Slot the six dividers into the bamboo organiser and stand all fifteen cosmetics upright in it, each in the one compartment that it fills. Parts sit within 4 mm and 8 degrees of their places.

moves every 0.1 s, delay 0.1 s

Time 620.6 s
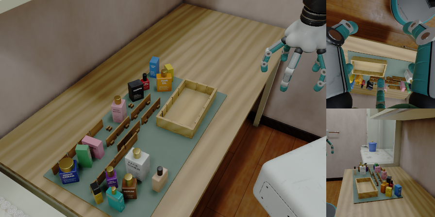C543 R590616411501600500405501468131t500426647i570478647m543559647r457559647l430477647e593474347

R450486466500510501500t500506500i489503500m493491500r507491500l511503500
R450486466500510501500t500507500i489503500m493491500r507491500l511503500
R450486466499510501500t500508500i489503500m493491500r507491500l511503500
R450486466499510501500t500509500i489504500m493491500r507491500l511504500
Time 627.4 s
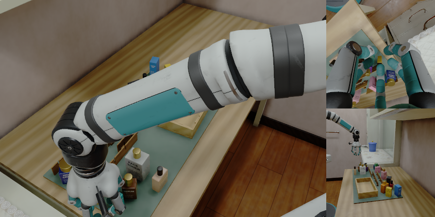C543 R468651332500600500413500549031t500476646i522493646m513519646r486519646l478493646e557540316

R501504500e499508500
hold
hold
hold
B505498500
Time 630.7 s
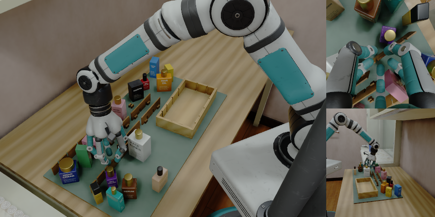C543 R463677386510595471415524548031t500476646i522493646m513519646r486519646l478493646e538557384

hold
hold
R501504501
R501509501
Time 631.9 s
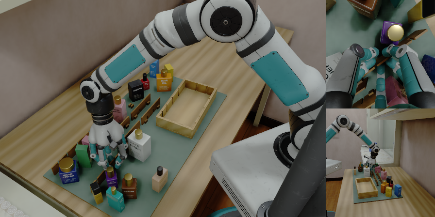C543 R463685386510595470416524548021t500481646i518494646m511515646r489515647l482494647e534561386

Rt500504500i495502500m497496500r499501500l505501500
Rt500504500i495502500m497496500l505502500
Rt500504501i495502500m501500500l505502500
Rt500504500i494503499m501500499l506502499
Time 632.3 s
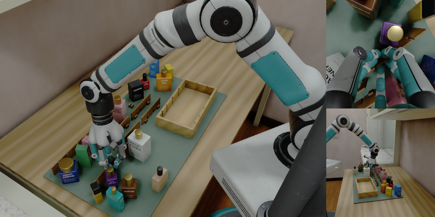C543 R463685386510595470416524548016t500486646i514495647m509513647r489515647l487495647e534561385

Rt500505500i494503499l506503499
Rt500506499i493503500l508503501
Rt500506499i492503501l508502501
Rt500504499i492502500m499497499r501498499l508502500
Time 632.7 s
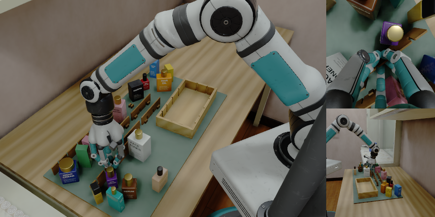C543 R463685386510595470416524548015t500490648i510497649m510515647r489516647l490497650e534561385

R501497500t500505497i492502494m497494497r503495498l508502493
R501490500t500505496r503495497
R501482501m497494497
R501477506
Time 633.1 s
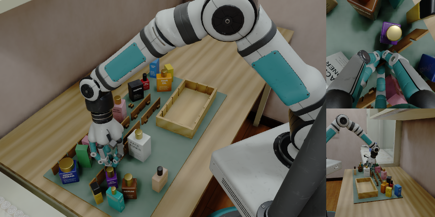C543 R463683386510595470416524548013t500490647i509498648m509514647r490515646l492498649e534560385

R502476514501500501500i494502496l506502496
R503475527501500502500t500504498
R505477538501500502500
R507479546502500502500i494502496
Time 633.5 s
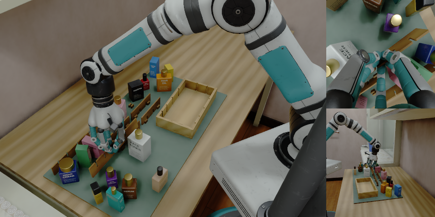C543 R464673395508595471415522548013t500490647i509498648m508514647r491515646l491498648e539557387

R510482548502499503500i495502496l506502496
R515484548502499503500
R519486548502499503500t500503497
R524488546502499503500t500503498i495503497l505502497
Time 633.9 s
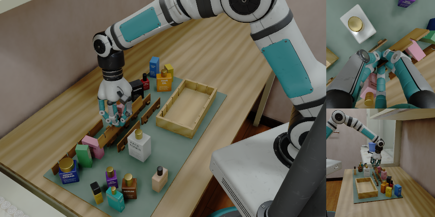C543 R468666415505596473414517548013t500490647i509498647m508514647r491515646l491498648e545554393

R528489544503499504500
R534490541503499504500
R539492537503499503500t500503498
R542495532503499503500l505503497
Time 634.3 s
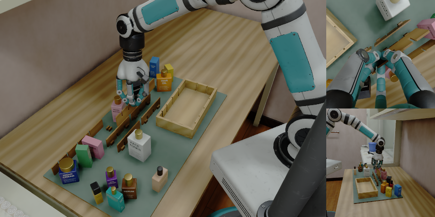C543 R481662434499597476412511547013t500490646i509498647m508514647r491515646l491498647e553551398

R545496528503499503500
R549498523502500503500i496503497
R551500519502500503500l504503497
R552504515502499503500
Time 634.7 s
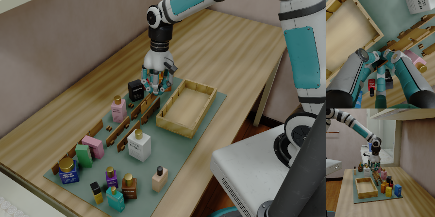C543 R500661446495598479412505547013t500490646i509498647m508514647r491515646l491498647e564546398

R550507511502499502500t500502498
R543512507502499502500
R533515504
R519515501501500500500
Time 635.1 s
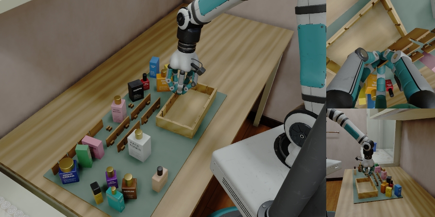C543 R518664450491598481411501546013t500490645i509498647m508514647r491515646l491498647e573542397

R508513500
hold
R502501500
Rl504504497
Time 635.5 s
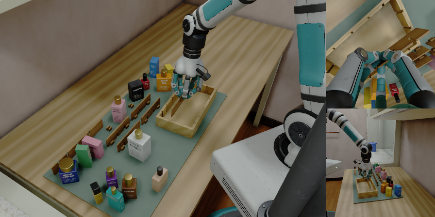C543 R522670450491598482411500546013t500489645i509498647m508514647r491515646l491498647e574543398

R501499499
hold
hold
R501499499i497504497
hold
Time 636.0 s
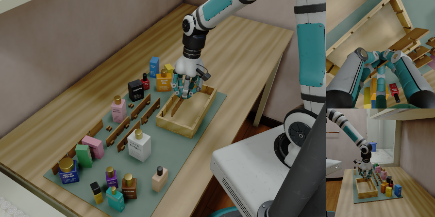C543 R522670450491598482411500546013t500490645i509498647m508514647r491515646l491499647e574543398

R501499499
Rt500502499i497504498
hold
hold
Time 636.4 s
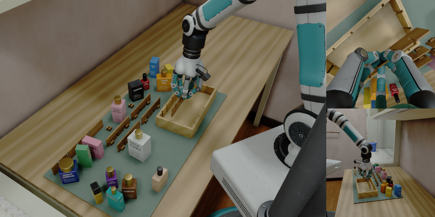C543 R522670450491598482411500546013t500490645i509498646m508514647r491515646l491499647e574543398

Rl503504497
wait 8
Rl503504498
hold
hold
hold
hold
hold
hold
hold
R501499500501500500500
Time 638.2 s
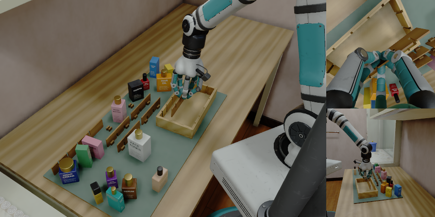C543 R522670450491598482411500546013t500490645i509498647m508514647r491515646l491499647e574543398

R502502500503501498500
R503504499506502496500
R502503499
R501502499502500499500
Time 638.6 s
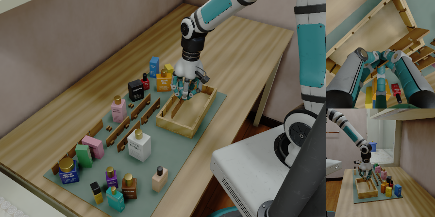C543 R523671450495599488412501547013t500490645i509498647m508514647r491515646l491499647e573543397

R501503500
R502504500
R502504499
R501504499
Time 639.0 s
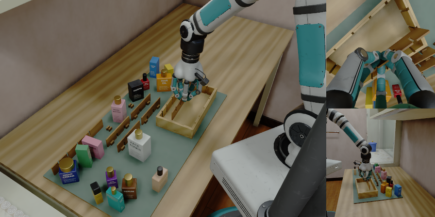C543 R523673450495599488412501547013t500490645i509498647m508514647r491515646l491499647e573543398

R500503498
R500502497
R501501498
R501502499499500500500
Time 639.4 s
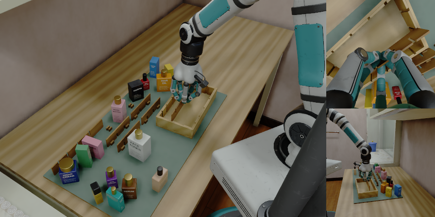C543 R522674450495599488412501547013t500490645i509498647m508514647r491515646l491499647e572543398

R501503500498500501500
R502502501498500501500
hold
hold
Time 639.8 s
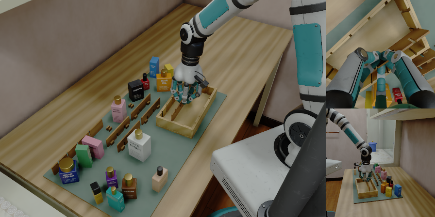C543 R523676450494599486412502547014t500490645i509498647m507514647r491515646l491499647e571544400

hold
Rt500501499
Rl504504497
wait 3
Rl504503498
Rt500502499
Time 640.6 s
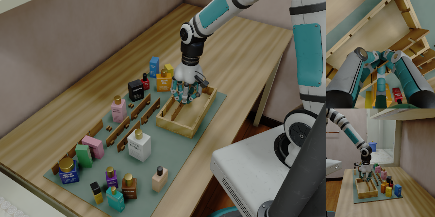C543 R523676450494599486412502547014t500489645i509498647m508514647r491515646l491499647e571544400

hold
hold
R501500499
hold
hold
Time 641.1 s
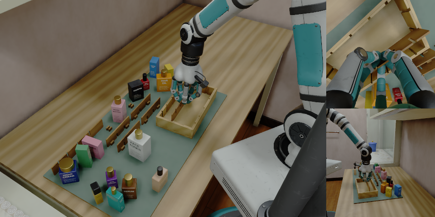C543 R523676450494599486412502547014t500489645i509498647m508514647r491515646l491499647e571544400

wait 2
R501500500
R501502500
R501505499l505503497
R502508499
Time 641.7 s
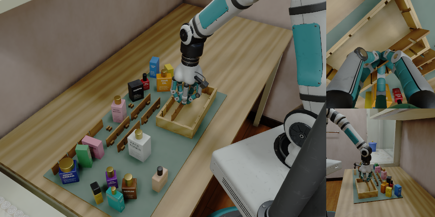C543 R523676450494599486412502547014t500489645i509498647m508514647r491515646l491499647e571544400

R502510499
R501510500
R501510500
R501509499l504503497
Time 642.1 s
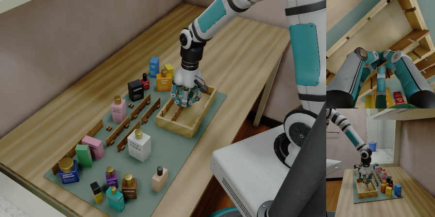C543 R523681450494599486412502547014t500489645i509498647m508514647r491515646l491499647e569546402

R501505499t500498500i502502499m500496498r500497499l500501498
Rt500491501i509500500m503500499r498500500l492499500
Rt500487501i514498501m505502500r497502501l487497500
Ri513498501m505503500l487497500
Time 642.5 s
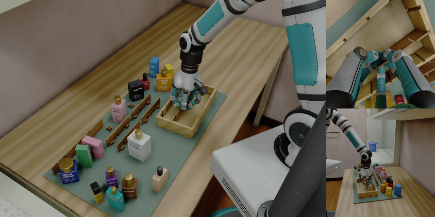C543 R523683450494599486412502547014t500488645i510498646m508514647r491515646l490498647e568547404

Rt500495500i510497500r497502500l490497500
Rt500499500i504497500r498501500l497498500
Rt500501500i500499500r499500500
Ri498500500l502499500
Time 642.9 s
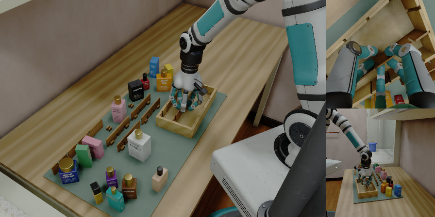C543 R523683450494599486412502547028t500477646i523495647m513517646r488517646l477495646e568547404

hold
Rt500501501i498500500m500499500
hold
R502492500i499499500
R501483499m500501500
R496474497m500501500
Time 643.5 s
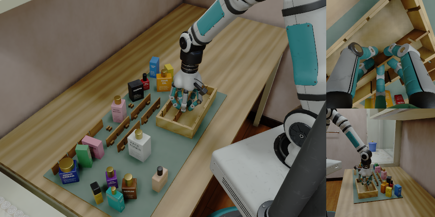C543 R523683450494599486412502547027t500478647i521494647m513517646r487517647l479494646e569546403

R489468494500500499500
R477466490
R465468485501500498500
R457474480501500497500
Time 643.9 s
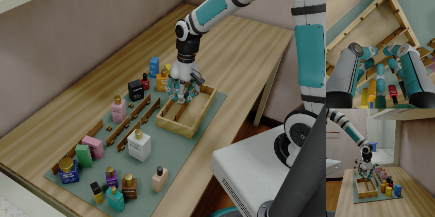C543 R517670448495599486412502547027t500478647i521494647m513518646r487517647l479494646e571543397

R453478478501501497500
R451483478501501498500
R449486477501500498500
R449490477501500498500
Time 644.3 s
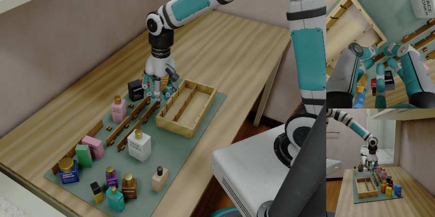C543 R497661439500599488412505548027t500478647i521494647m513518646r487517647l479494646e565544393

R449492476501500498500
R449495476501500498500
R448497476501500498500
R448500477501501498500
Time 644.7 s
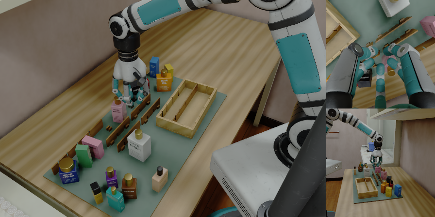C543 R475657429504599490413508548027t500478647i521494647m513518646r487517647l479494646e553549392

R449503477502501498500
R450508477502500498500
R451513477501500498500
R458520481501500499500
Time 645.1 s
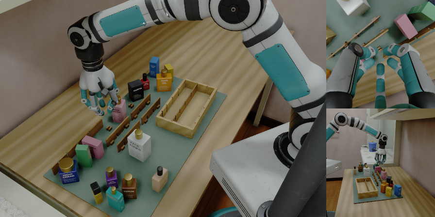C543 R453659419508599493413511549027t500478647i521494647m513518646r487517647l479494646e537560391

R468526485501500499500
R483529491
R494530496
R500524500
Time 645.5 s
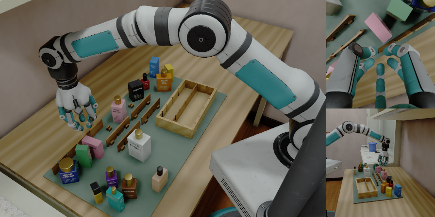C543 R438670413511599494414513549027t500478647i521494647m513518646r487517647l479494646e524574390

R501517500
R501508500
hold
hold
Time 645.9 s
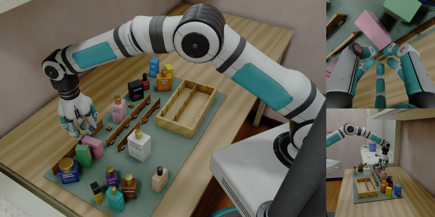C543 R438678413511599494414512549027t500478647i521494647m513518646r487517647l479494646e522577391

hold
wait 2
R502498500
hold
hold
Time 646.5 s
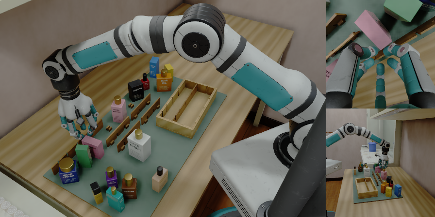C543 R438678413511599494414512549027t500478647i521494647m513518646r487517647l479494646e522577391

hold
R501506499
R501513499t500502500i498500500m499499500r501499500l501500500
R502515499t500505500i495501500m497496500r503496500l504501500
R502512500t500505500
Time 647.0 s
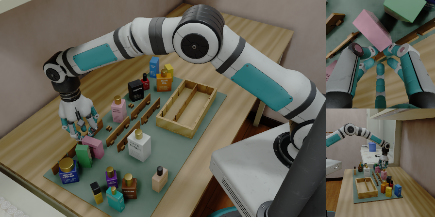C543 R438680413510599494414512549027t500478647i521494647m513518646r487517647l479494646e521578391

R501506500t500506500i495502500m497496500r503496500l504501500
Rt500506500i495502500m497496500r504495500l505501500
Rt500506500i495502500m497496500r502497500
Rt500506500i494502499m497496500r500500499l505502500
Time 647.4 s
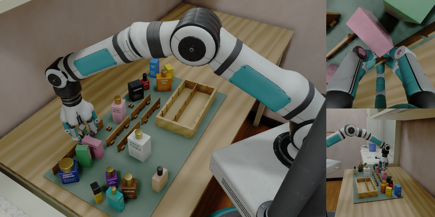C543 R438685413511599494414512549017t500484647i516495647m510514647r490514647l483495647e521579391

Rt500506500i493503499m500500499l505502500
Rt500506499i493503499m501500499l505503499
Rt500506499i493503499l506503499
Ri491503501l507502499
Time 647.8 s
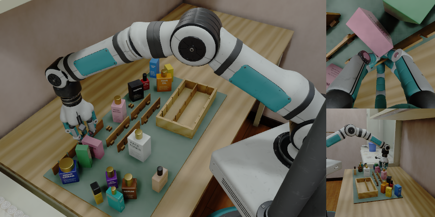C543 R438684413510599494414512549012t500491648i512496648m508513647r491514647l487495648e521579391

Rl507502500
Rl509502501
R501495500t500506496i489503492m497494497r502495497l508502495
R501487500t500507496i489503493r503495497
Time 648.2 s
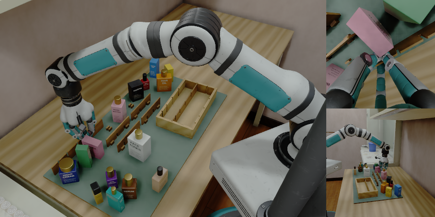C543 R438684413511599494414512549012t500492648i510498652m509515647r490515647l489497651e521579391

R501476500
R501464499t500505497i491502494
R506457501
R514455505l507501496
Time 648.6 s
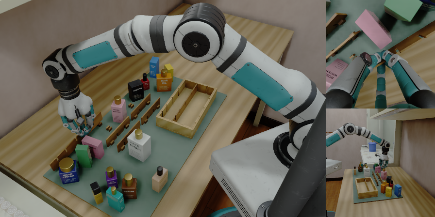C543 R438678413510599494414512549010t500494647i510499650m508514647r492514646l489498648e523575391

R525459510t500504498
R535464515500499500500i491503496l506502496
R542470518i492503496
R546475520t500504497
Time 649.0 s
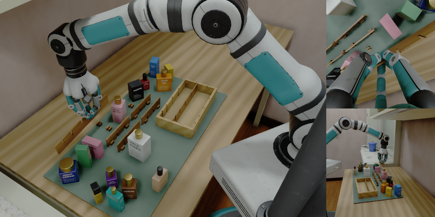C543 R445660416510599494414512549010t500494647i510498650m508514647r492514646l489498648e533563390

R548481520500499500500t500503497i492503495
R550485521l506502496
R550488521499499500500
R551490522i493503496
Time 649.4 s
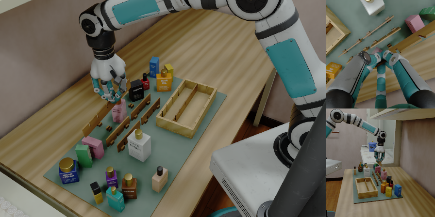C543 R464651425509599494413511548010t500494646i510499650m508514647r492514646l489498648e548551391

R551493522l505502497
R551495521500499500500t500503498
R551497521i494504496
R551499522
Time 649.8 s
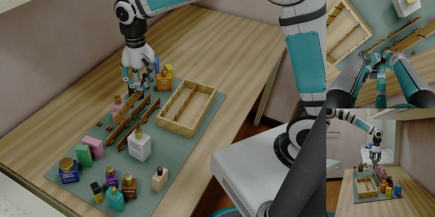C543 R488647435509599493412511547010t500494646i510499650m508514647r492514646l489498647e562544390

R551501522500499500500
R550504522
R550507521
R550511521500499499500l504502497
